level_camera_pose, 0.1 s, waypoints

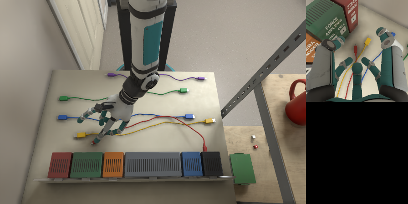R -136 687 224, -55 72 -41, 12 56 82, 52, tips 0 -61 151, 79 -26 148, 12 16 146, 13 -17 93, -19 -7 147. Base. Camera 756, 5 90 43, 100 -6 0
R466672306445572459512556582052t500500500i500500500m500500500r500500500l500500500 B500500500

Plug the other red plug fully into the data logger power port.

R466672306445572459512556582045t500513496i483506503
